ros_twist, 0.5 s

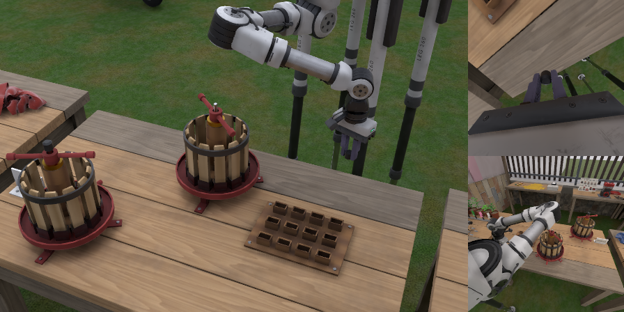R 383 312 127, -1 0 -100, 15 -99 -1, 21. Base. Camera 1329 1016 1016, -48 -62 -62, -79 61 -1

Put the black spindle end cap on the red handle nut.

twist: {linear: {x: 0.172, y: -0.145, z: 0.180}, angular: {x: 0.00, y: -0.01, z: 0.53}}
gripper: {position: 0.000}
cmd_vel: {linear: {x: 0.000, y: 0.000}, angular: {z: 0.000}}
